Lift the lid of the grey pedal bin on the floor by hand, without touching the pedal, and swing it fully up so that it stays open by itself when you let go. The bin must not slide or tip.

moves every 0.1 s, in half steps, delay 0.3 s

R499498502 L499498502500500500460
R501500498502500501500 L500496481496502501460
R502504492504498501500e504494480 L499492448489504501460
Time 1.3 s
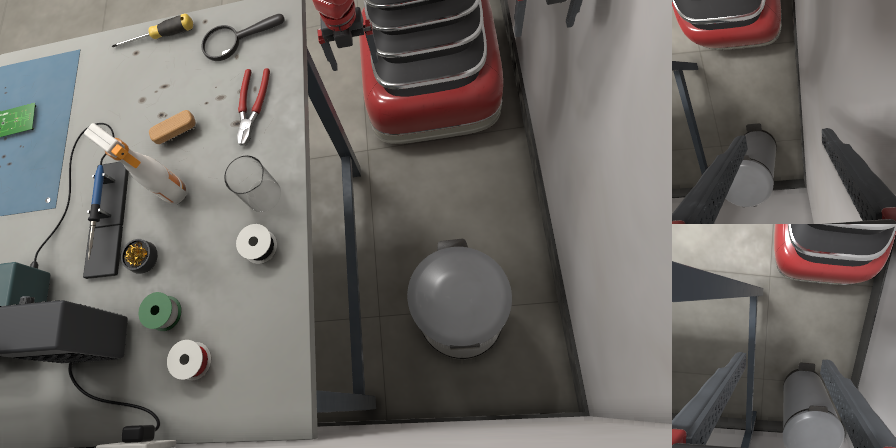C567 R456738425500600500600500504080e484676465 L551717413500600500600500504080e513654442

R505508485508498500500e506488468 L497486413482508503460e529506473
R507510479510496501500e504488459 L491478386478510504460e536512465
R510510476512496502500e499490456 L483470378474512504460e536510465
R508508475512496502500e497490455 L476460373471514506469e533502466
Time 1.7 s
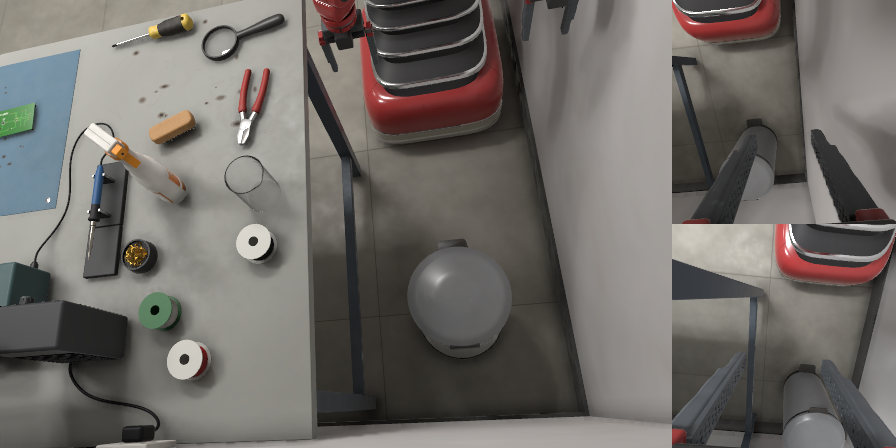C567 R457739424500600502600500505080e484676464 L551716407500600496600500503050e514654441

R507510477512496502500e495492456 L466448379467516505500e523492472
R507510477512496502500e492492458 L458436385465516506500e513484477
R508510475510496501500e490494459 L448426398465516506500e503482482
R508508473510496501500e491498474 L438414410465516506500e491476487
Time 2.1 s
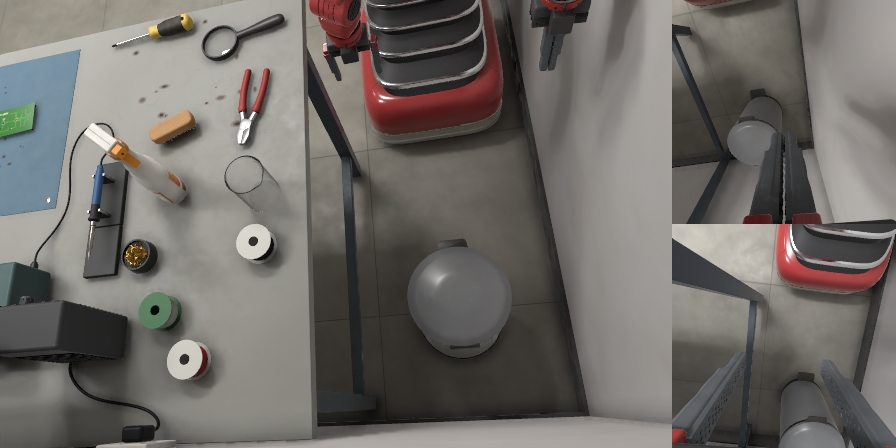C567 R458741420498600510600501507080e485674456 L548711385496598482600503495000e520655435

R506510475510496501500e481502461 L429406426465516506500e479474493
R508510475512496502500e485502472 L422402442467516506500e468472501
R508510475512496502500e476498455 L419398458469514505500e461472505
R508508475512496502500 L417396472471514506500
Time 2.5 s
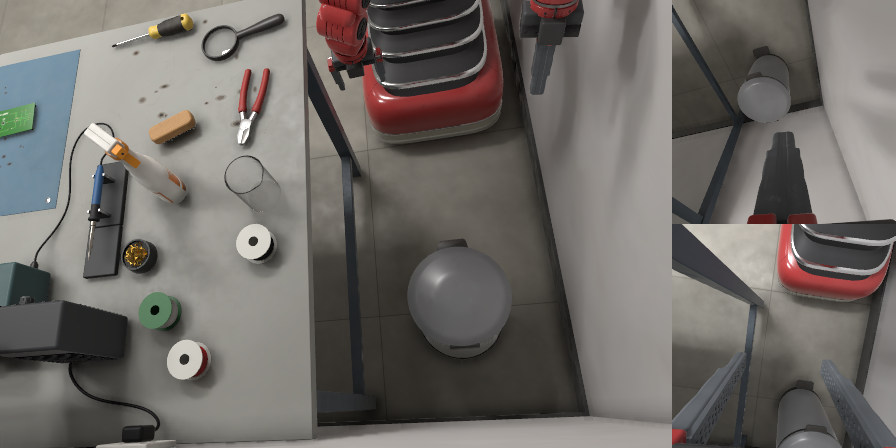C567 R460743415496598517599502510080e483673449 L539698367491592463599504484000e521652431

R508510475512494502500 L415392484471512506500
R507510477512496502500 L416396495474512504500
R507508479510496501500 L422404503478512504500
R503506482508498500500 L433418507482510503500
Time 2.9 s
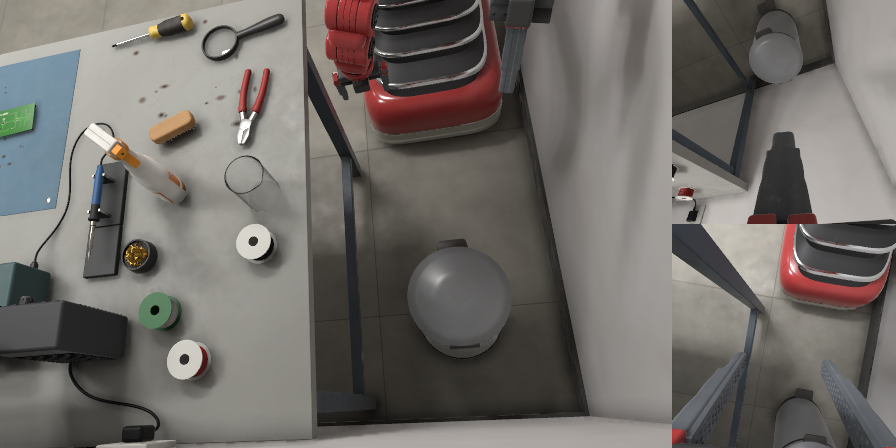C567 R461746410494597525599503513080e479673441 L524679359484584447597503475000e514646432

R503506490506498500500 L454444507487506502500
L477470506
hold
hold
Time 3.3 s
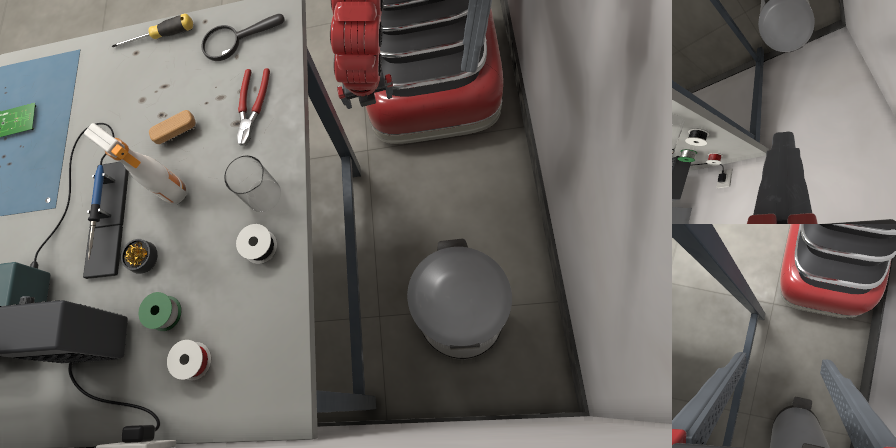C567 R462748407492595532599503515080e474673433 L511663359478575438595501468000e504639435

L501500503
hold
L499498502
R499496502
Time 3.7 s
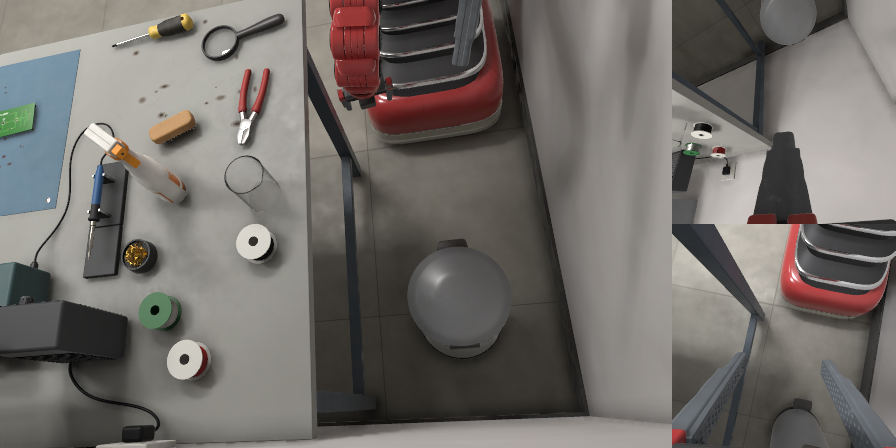C567 R462748406492594532599503515080e472672432 L509661359477574437595501467000e502638436

L501494504
R501496504
R501496504
L499498502
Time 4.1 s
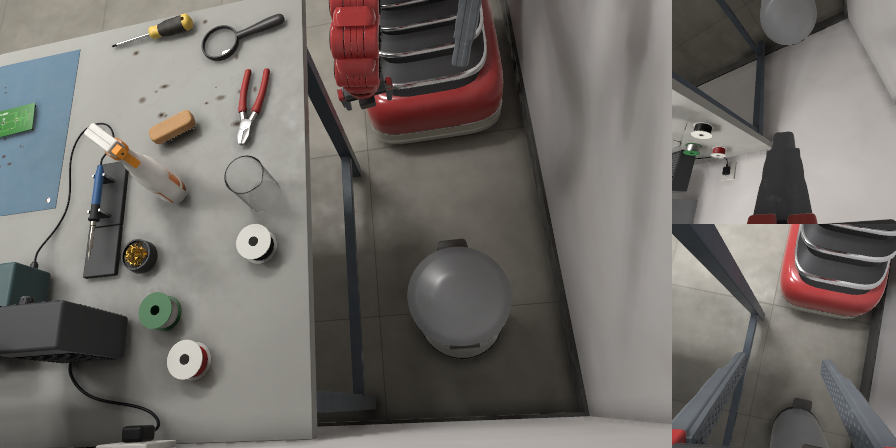C567 R462748406492594532599503515080e472672432 L509661359477574437595501468000e502638436

hold
hold
hold
R499502502 L501502503
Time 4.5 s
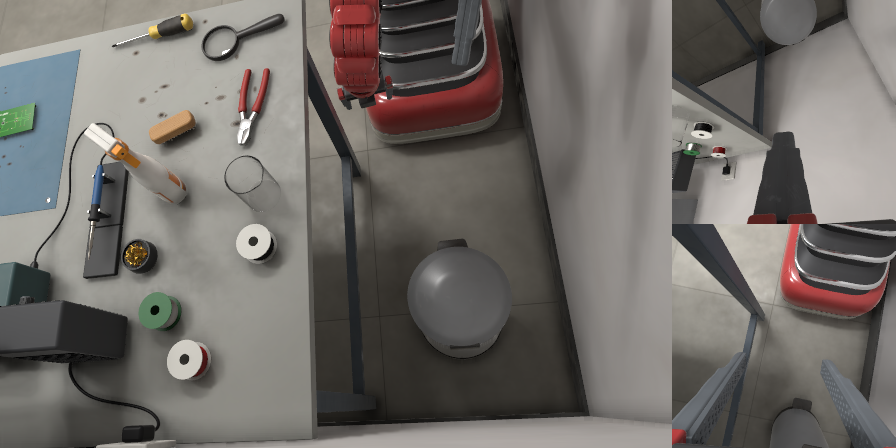C567 R462748406492594532599503515080e472672432 L509661360477574437595501468000e502638436

R500508500 L501508503
R500516500 L501516503
R500522500 L499522502e501522498
Re501518498 Le501518496
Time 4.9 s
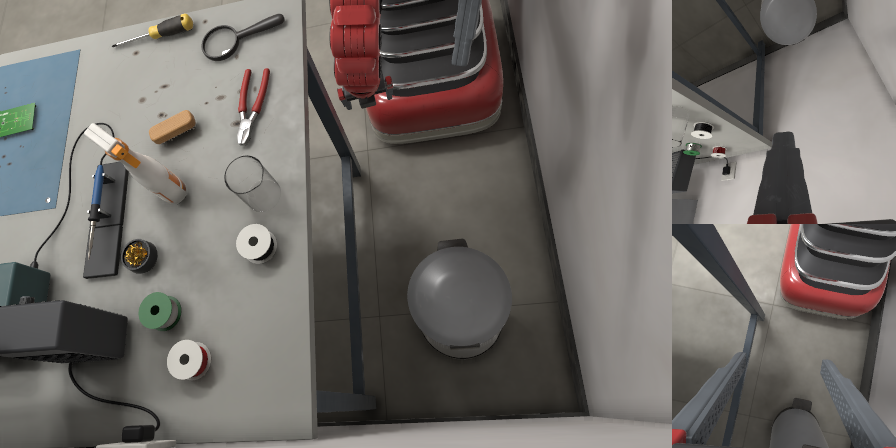C567 R462748406492594532599503515080e472672432 L509661360477574437595501468000e502638436

hold
hold
hold
L499496502
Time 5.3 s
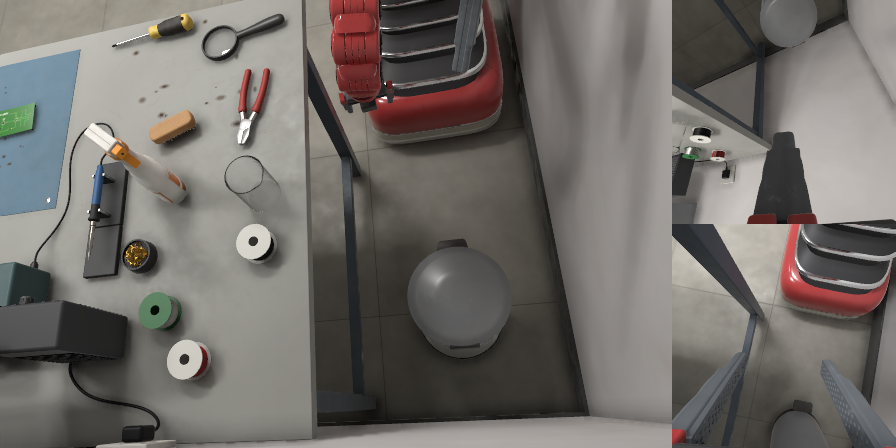C567 R462752406492594533599503516080e471675432 L509665360478574437595501468000e502641437

hold
hold
L501498503
hold
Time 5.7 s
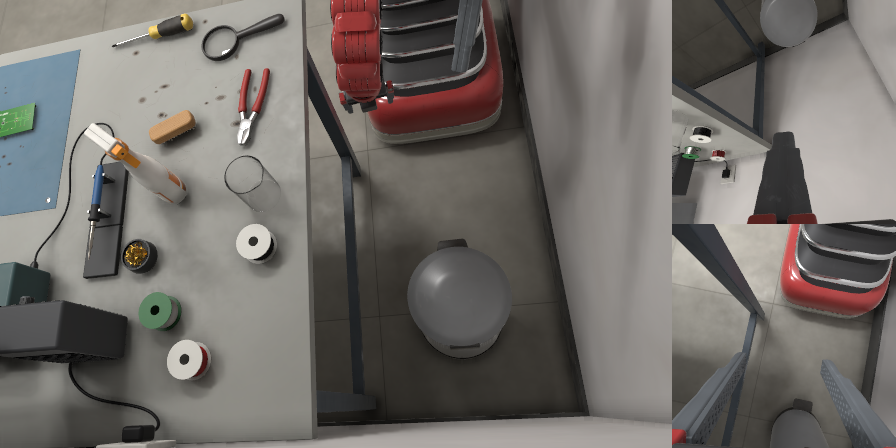C567 R462751406492594532599503515080e471676432 L509665360478574437595501468000e502641437

hold
hold
hold
hold
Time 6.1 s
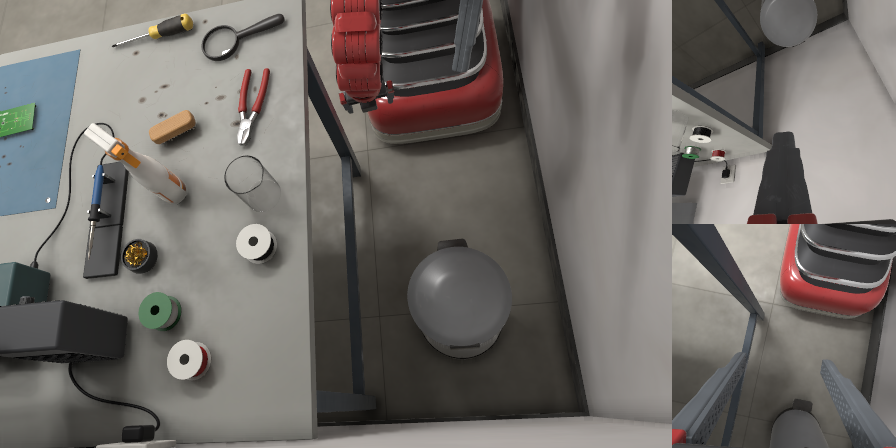C567 R462751406492594532599503515080e471676432 L509665360477574437595501468000e502641437

hold
R503484482495502494500e497500495 L527482502e513480493
R507474464490504491500e479472481 L547470502e527470487
R507474464 L547472502e526472483
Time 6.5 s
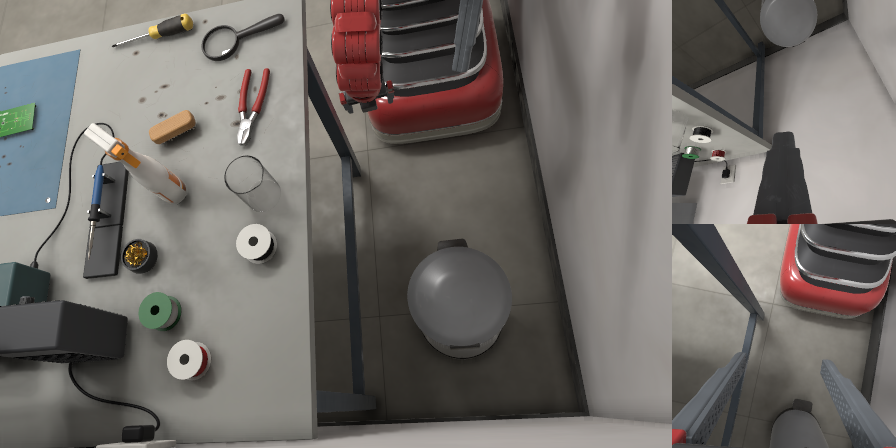C567 R462751406492594532599503515080e471676432 L509665360477574437595501468000e502641437

R504482480
hold
R500496500498502499500 L501498504
R500498500 L499498504
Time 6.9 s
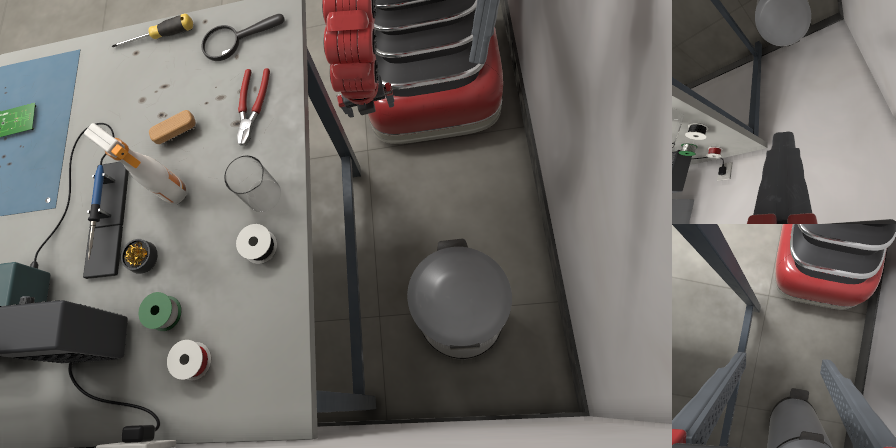C567 R463748401497596529599499514080e469673430 L515661359478574436595501468000e505637435

hold
R500502500 L499502502
R499508502e495508496 L499508502e500510500
R499514502 L499516502
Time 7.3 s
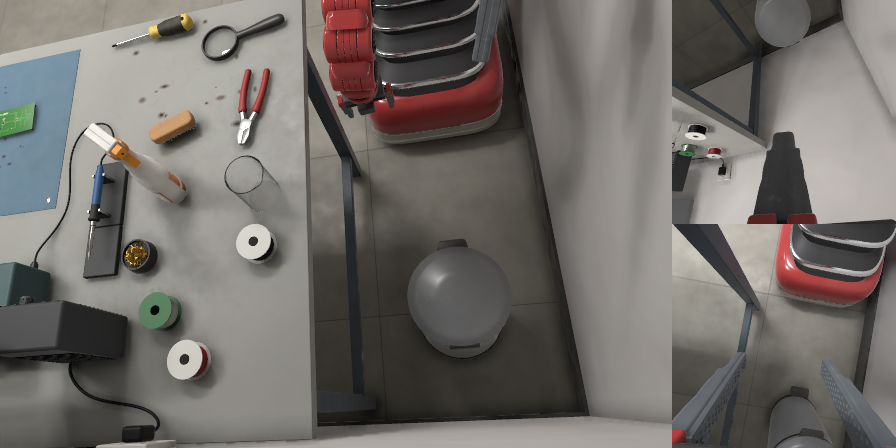C567 R463748401497596528599499513080e469672430 L516661360477574437595501468000e506637435

R501522503e497526497 L499522502e503526499
R501530503e497534497 L501528503e503534497
R501538503e499546497 L501538503e503544497
R499544502e497550497 L501544503e503548499
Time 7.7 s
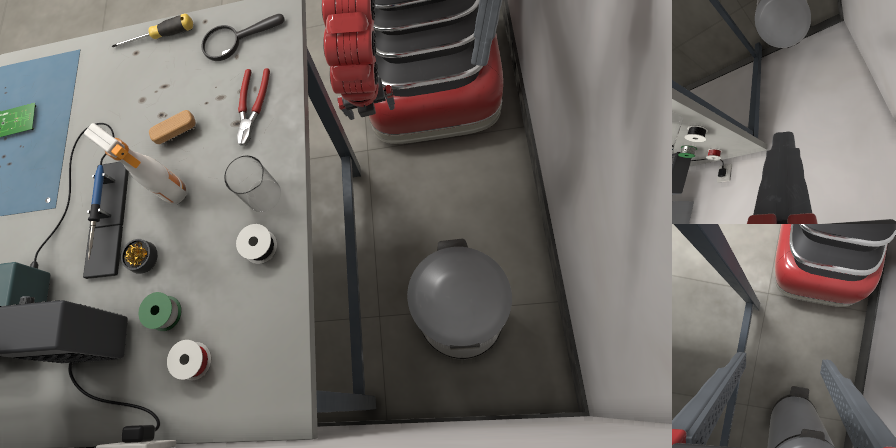C567 R463750401497596528599499513080e469673430 L516663360477574437595501468000e506638435

R499550502e497556497 L501552503e503556499
R501558503e495562496 L501558503e503562499
R501564503e495566496 L499564502e503568499
R499570502e491568495 L499570502e501570503
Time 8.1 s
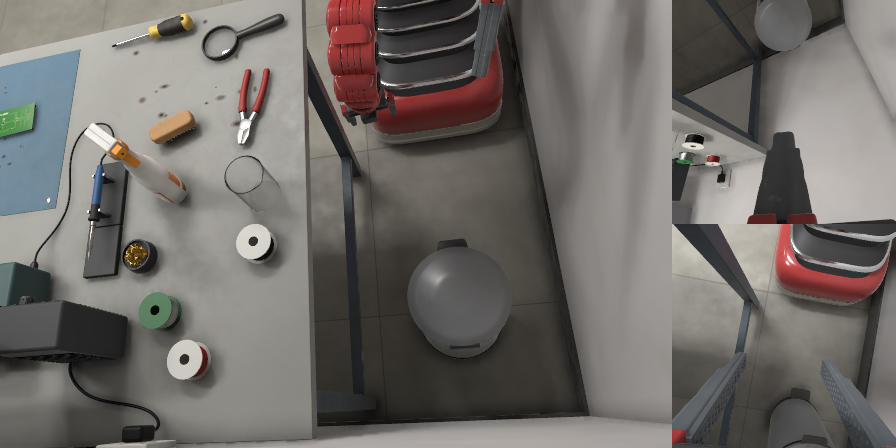C567 R463758401497596528599499513080e469680430 L516671360477574437595501467000e506645435

R497566501500500500500e491564495 L499566502e501566503
R499560502e493560496 L499560502e502560501
R501552503e497556497 L499552502e503556499
R501550503e499556497 L499550502e503554499
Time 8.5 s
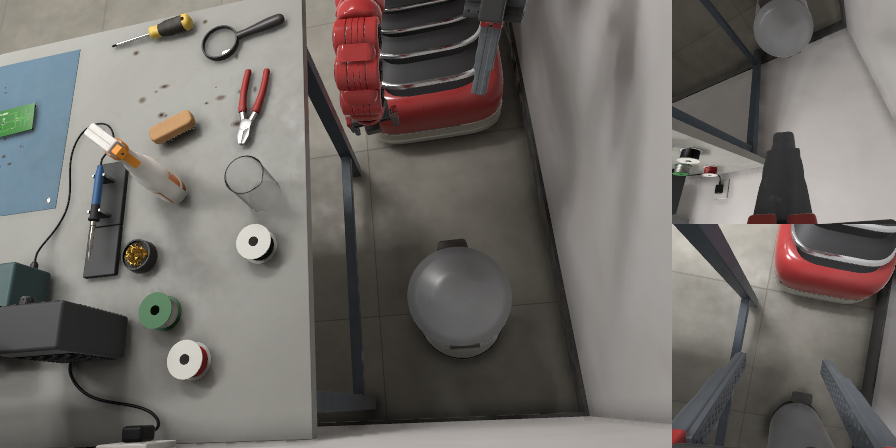C567 R463770401497596528599499513080e469691430 L516683360478574437595501468000e506657435

R502554501e497556497 L499552502e503556499
R500554500e497558497 L501554503e503556499
R500552500e496556499 L501550503e501556496
R499540502 L501540503
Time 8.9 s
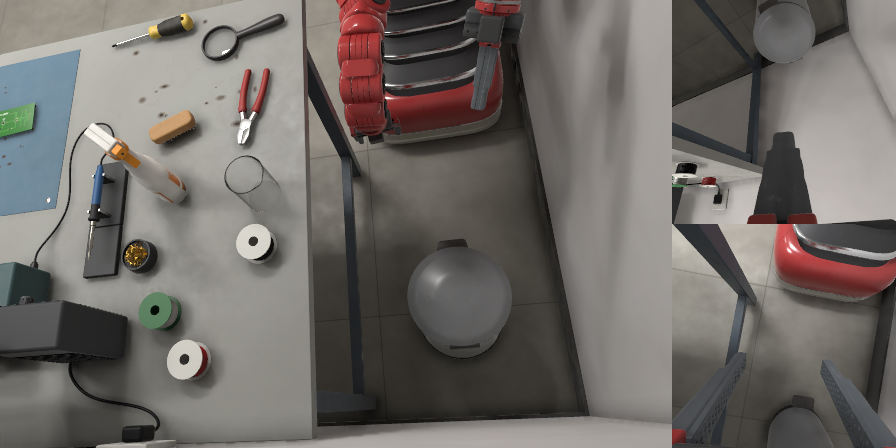C567 R463780401497596528599499513080e468702429 L516693360477574437595501468000e506667435

R499520502e499524497 L499520502e502526501
R501526503e499528497 L499526502e501528498
R501540503e501544498 L499540502e501544498
R499554502e497556497 L501554503e503556499
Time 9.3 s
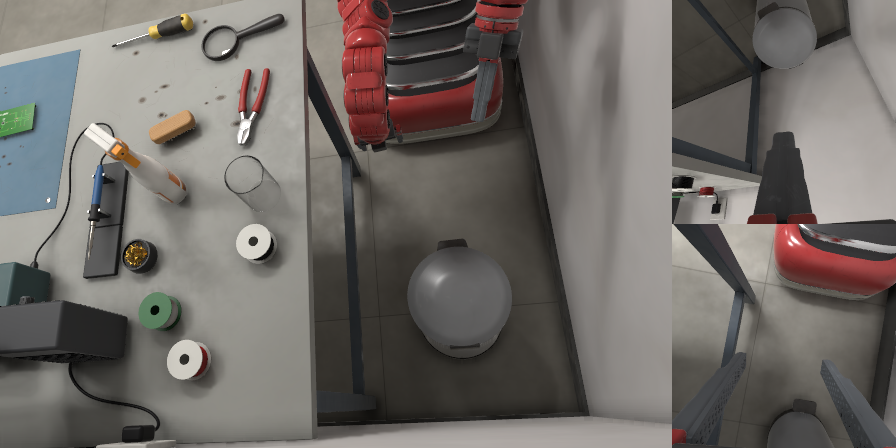C567 R463789401497596528599499513080e468712429 L516702360477574437595501468000e506677435

R500554500e497558497 L499556502e503558499
R499550502e499556497 L499550502e503554499
R499550502e499554497 L499550502e503554499
R499552502e497554497 L501550503e503554499
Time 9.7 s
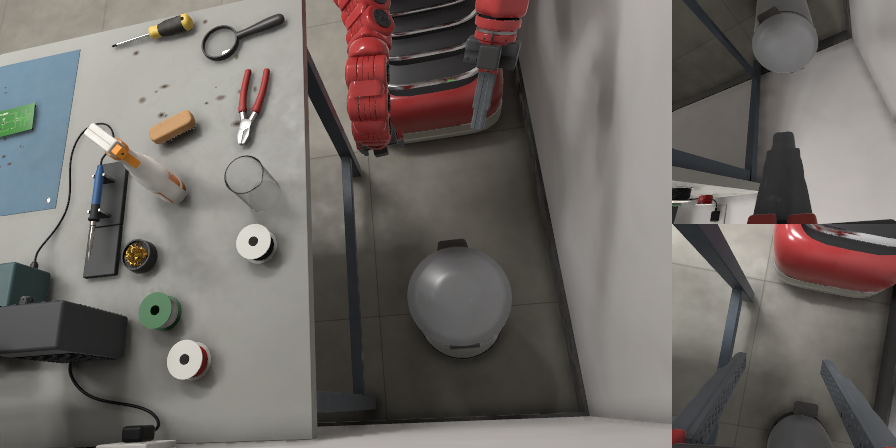C567 R463797401497596528599499513080e468718429 L516710360478574437595501468000e506684435

R500554500e497556497 L501554503e503558499
R502554501e497556497 L499554502e503558499
R502552501e499556497 L499552502e503556499
R499552502e499554497 L499552502e502556501
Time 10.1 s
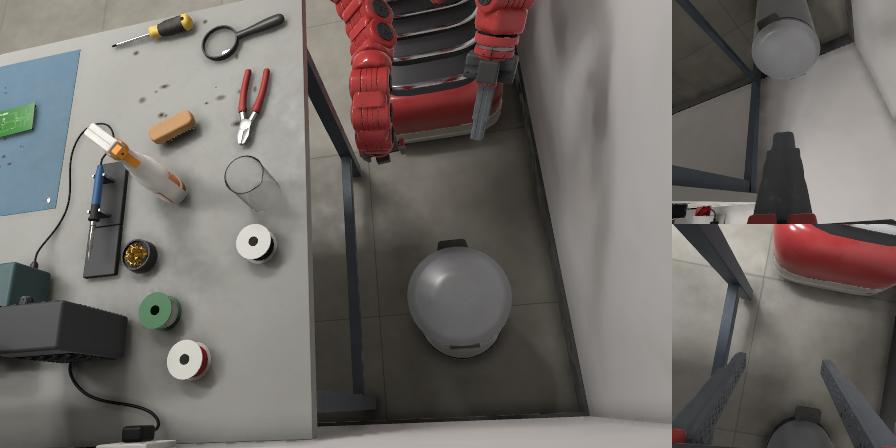C567 R463807401497596528599499513080e468728429 L516720360477574437595501468000e506694435

R499546502e496550499 L499548502e503550499
R499546502e497550497 L499546502e503550499
R500550500e497552497 L502548501e503552499
R502554501e497556497 L502552501e503556499
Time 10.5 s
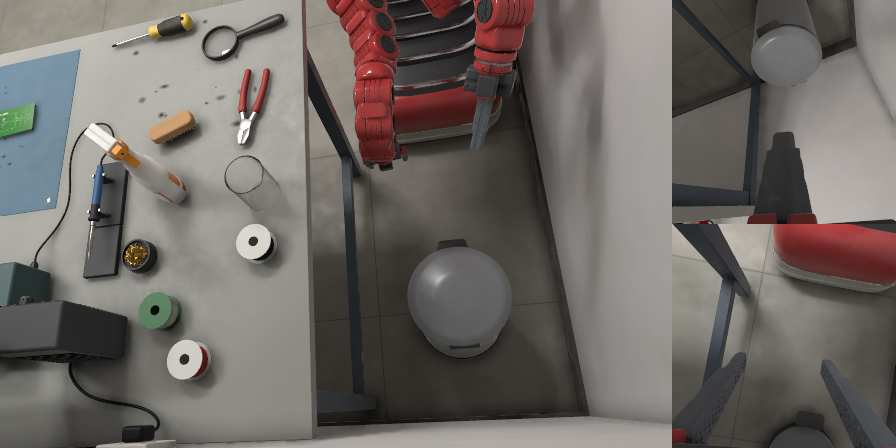C567 R463817401497596528599499513080e468738429 L516730360477574437595501468000e506704435

R500554500e496556499 L501554503e501558498
R499550502e498556499 L499552502e501556498
R499550502e498556499 L499550502e501554498
R501552503e498556499 L499552502e503554499
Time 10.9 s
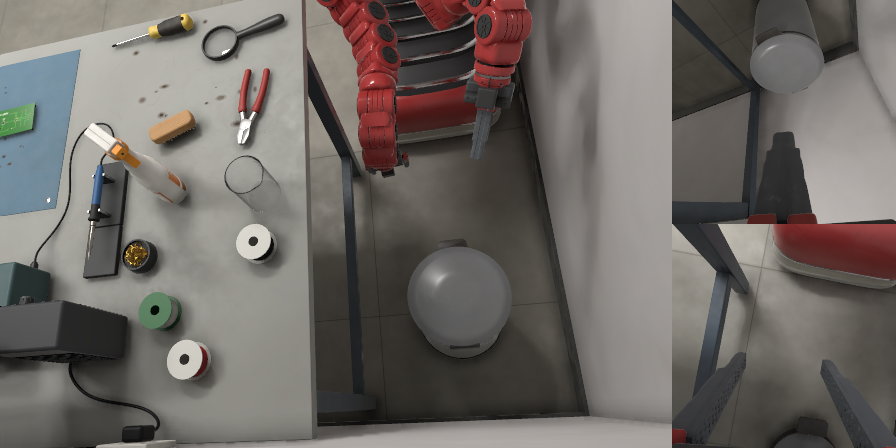C567 R463826401497596528599499513080e468748429 L516739360478574437595501468000e506713435

R500552500e499556497 L499552502e503554499
R500550500e499556497 L499552502e503554499
R500546500e501554498 L500546500e503552499
R500542500e503550499 L502540501e503550497
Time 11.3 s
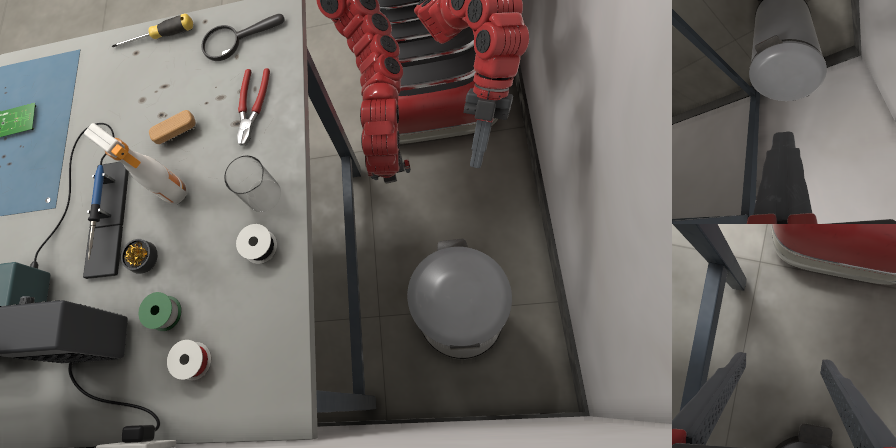C567 R463836401497596528599499513080e468757429 L516749360477574437595501468000e506723435

R500534500e501542498 L501534503e502542494
R500526500 L499526502
R500518500 L499518502
R500510500e496514499 L499510502
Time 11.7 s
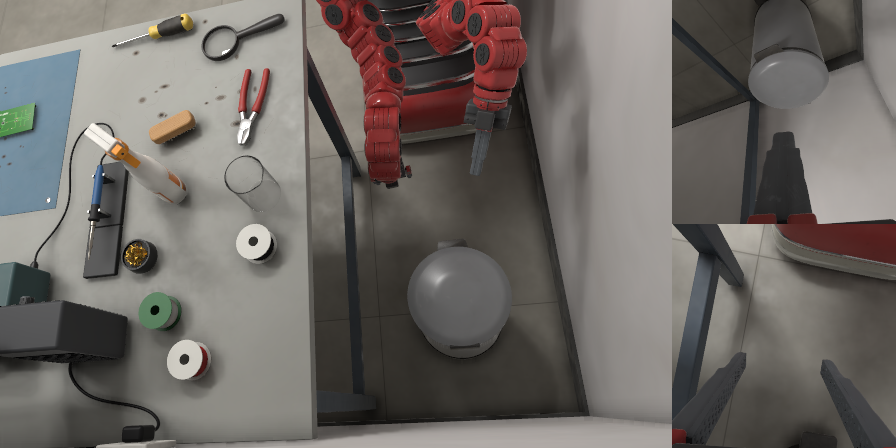C567 R463845401497596528599499513080e469767429 L516757360478574437595501468000e506732435

R499506502
hold
hold
hold
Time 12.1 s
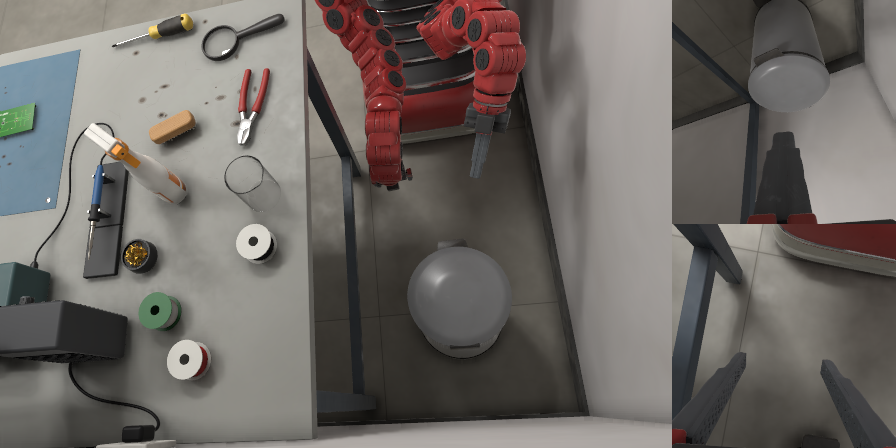C567 R463848401497596528599499513080e469771429 L516761360477574437595501468000e506736435

hold
L500500500
R500504500 L500504500
R500512500e497514497 L502514501e502516501
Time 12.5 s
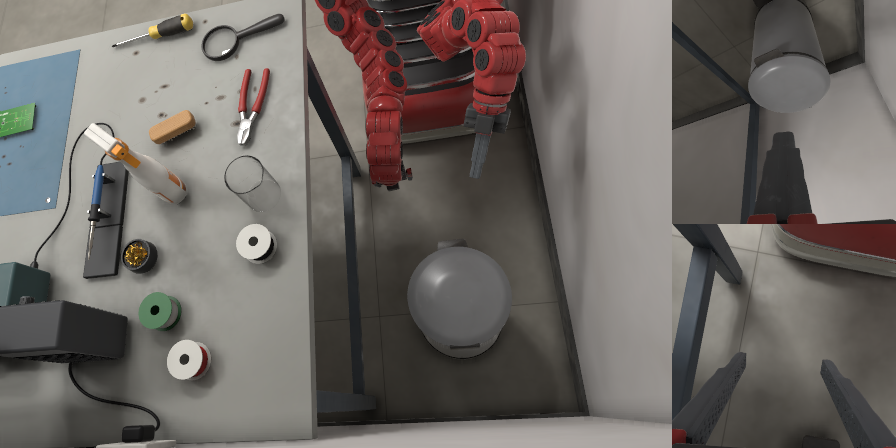C567 R463848401497596528599499513080e469772430 L516761360477574437595501468000e506737435

R499526502e497528497 L501526503e503530499
R499538502 L499540502
R501548503e494548498 L499548502e501550503
R499554502e494554498 L499552502e501554503
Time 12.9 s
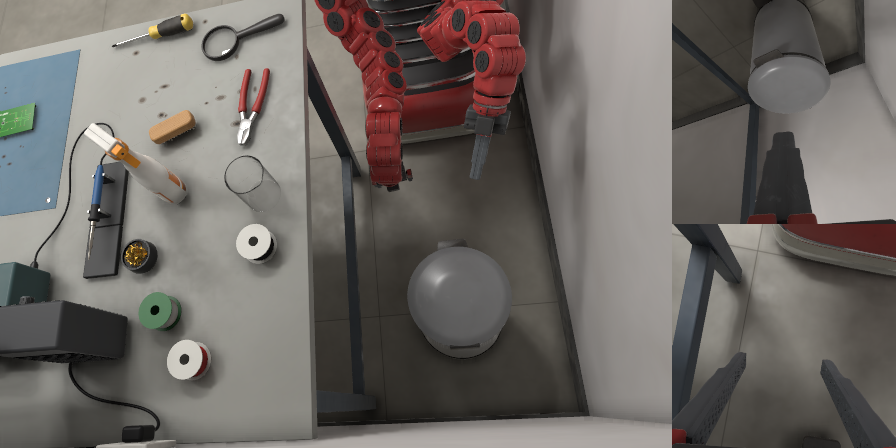C567 R463850401497596528599499513080e469772429 L516763360477574437595501467000e506738435

R499556502e498562499 L501556503e503560499
R500552500e499558497 L500554500e503556499
R502552501e499558497 L499554502e503556499
R500552500e498556499 L499552502e502556501
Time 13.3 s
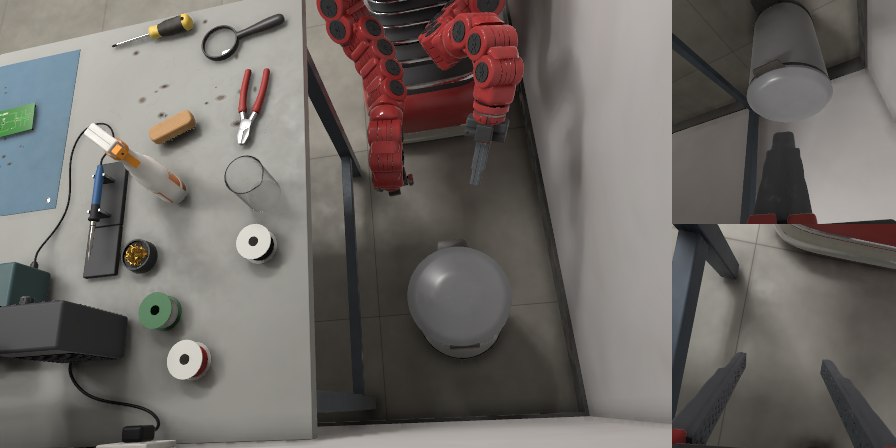C567 R463859401497596528599499513080e468780429 L516772360478574437595501468000e506746435

R500552500e498556499 L499550502e503556499
R500554500e498556499 L500552500e503558499
R499554502e498556499 L499554502e502558501
R499552502e498556499 L499552502e502556501
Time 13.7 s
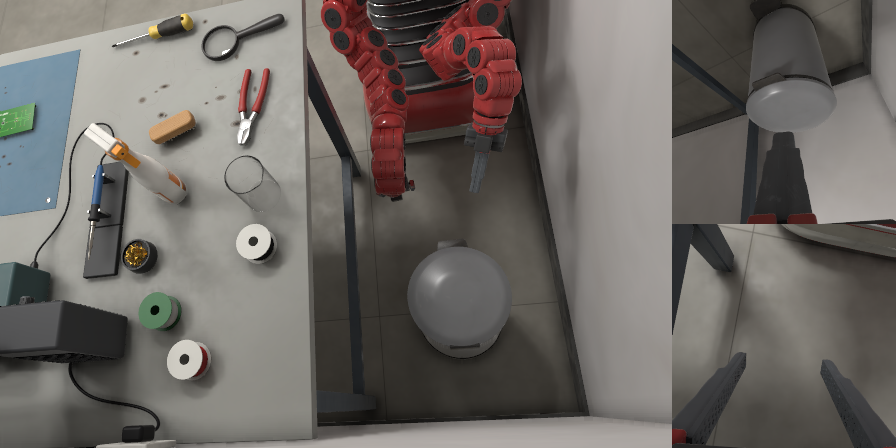C567 R463869401497596528599499513080e468790429 L516782360477574437595501468000e506756435

R499552502e498556499 L499552502e502556501
R500554500e498556499 L500552500e502556501
R500554500e498556499 L502554501e502558501
R500552500e498556499 L502552501e503556499
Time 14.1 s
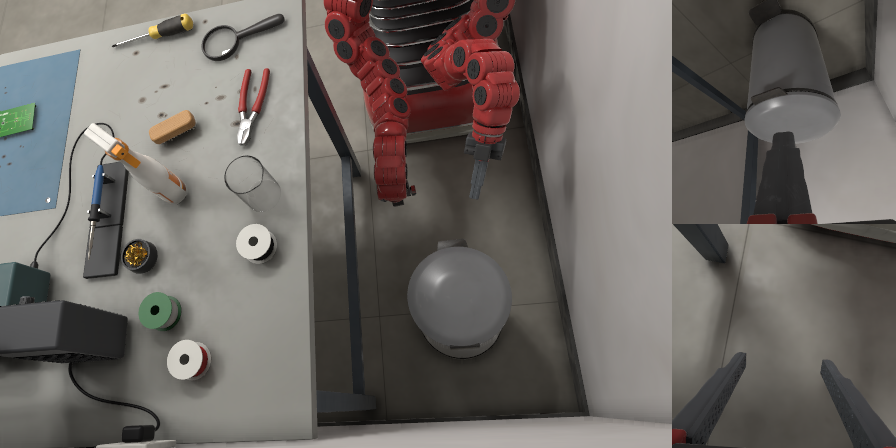C567 R463879401497596528599499513080e468800429 L516792360477574437595501468000e506766435

R502552501e498556499 L501552503e502556501
R500552500e498556499 L499552502e500556500
R500546500e500552500 L499546502e501552498
R500536500e504546499 L500536500e503542497
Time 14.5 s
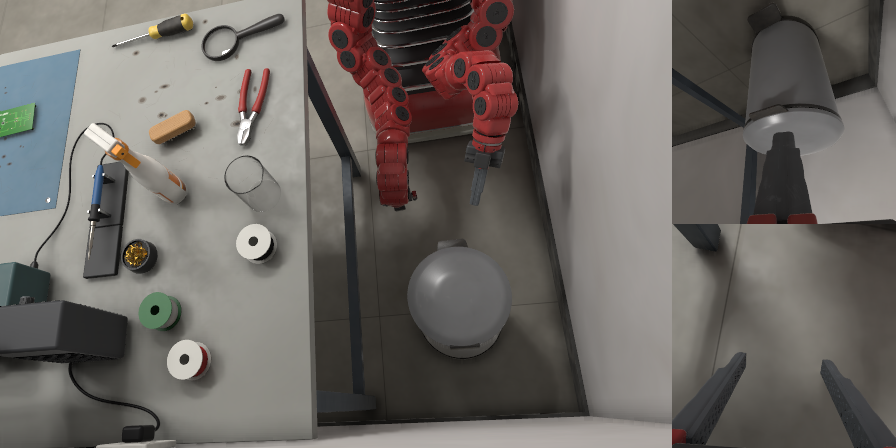C567 R463889401497596528599499513080e468810429 L516802360477574437595501468000e506776435

R500522500 L500522500
hold
hold
hold
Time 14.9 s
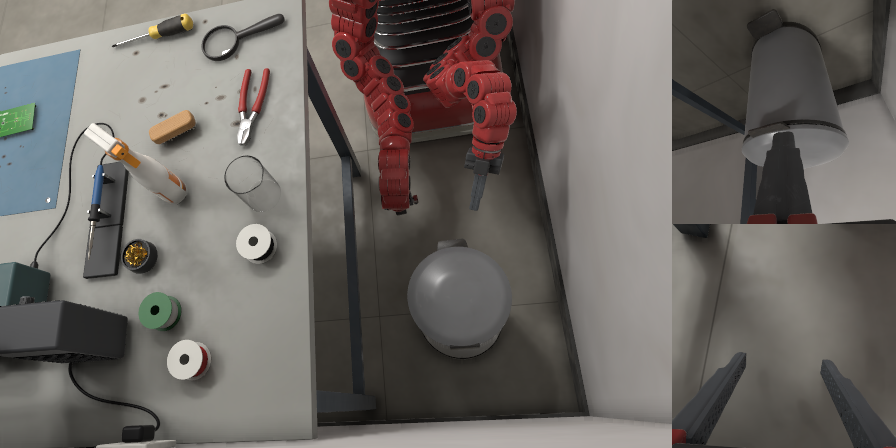C567 R463897401497596528599499513080e469820429 L516810360477574437595501467000e506785435

hold
hold
L486532485
L470562470e503556499
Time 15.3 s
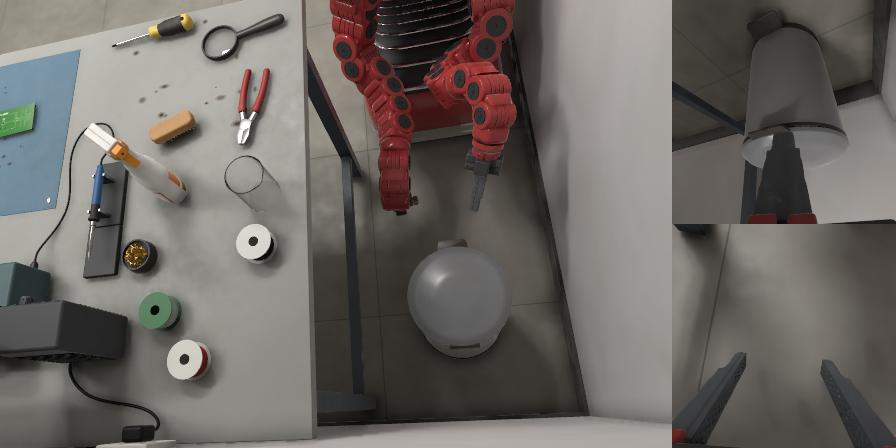C567 R463898401497596528599499513080e469821429 L516811360477574437595501467000e506786435

L460582460
L458576460e506568495
Re498500499 L460566460e508558494
L460558460
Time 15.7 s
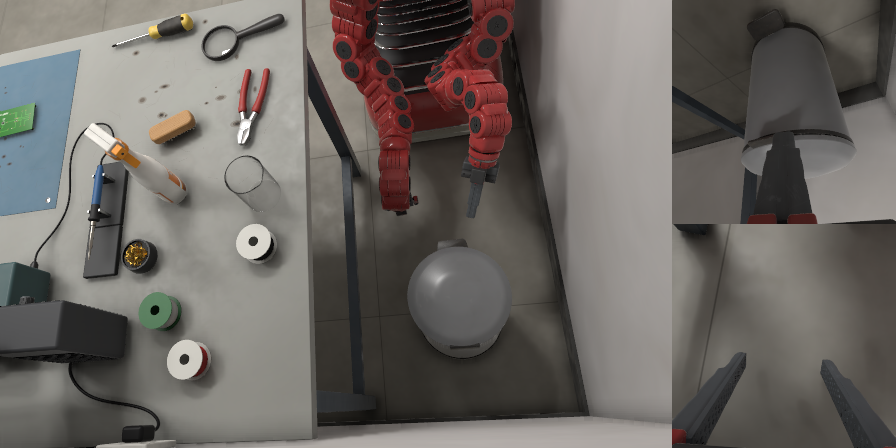C567 R463898401497596528599499513080e469821429 L513818356478574437595501468000e506790435

L462542461
R499498502 L464522466
L475498473
L483476482
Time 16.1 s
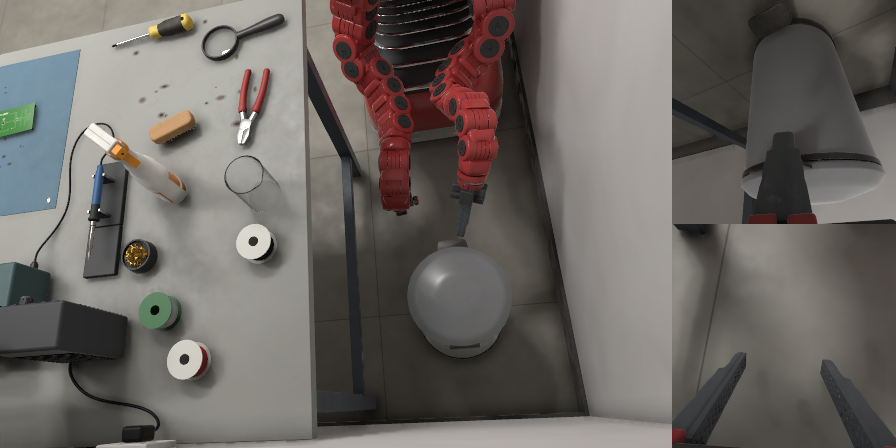C567 R463898401497596528599499513080e469821429 L506830349478575437595501468000e507801434

L490454491
L497434495
L500414487496498501500
L500396473491494501500
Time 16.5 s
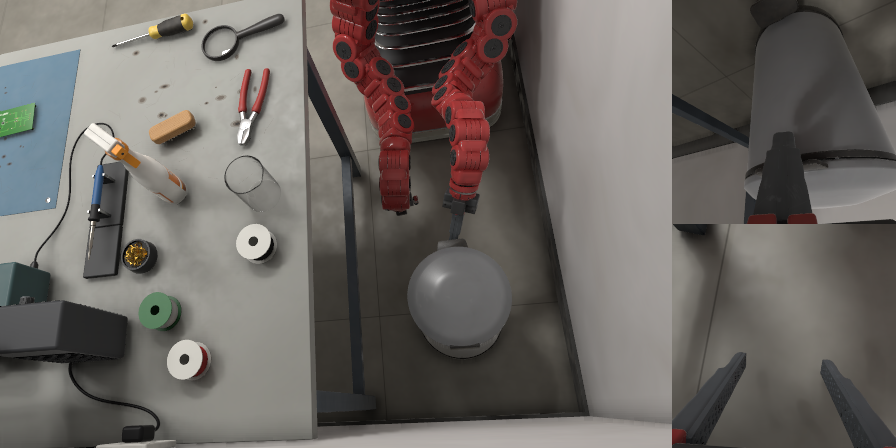C567 R463898401497596528599499513080e469821429 L501830344478574437595501468000e508801431

L502390453488490505500
L503384436486488506500
L507380429482488505500
L509378431480488504500
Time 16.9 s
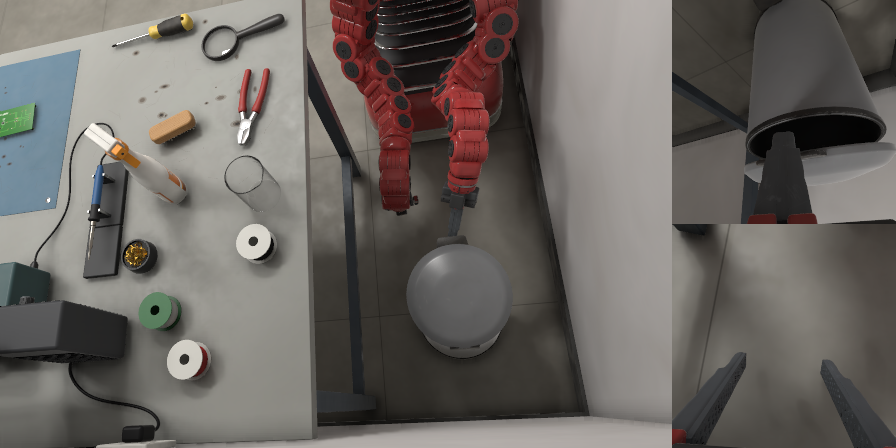C567 R463898401497596528599499513080e469821429 L501815342479573435595501470000e508793428

L519384426477488506500
L530392417475488507500
L545408403471488506500
L552426393469490507500
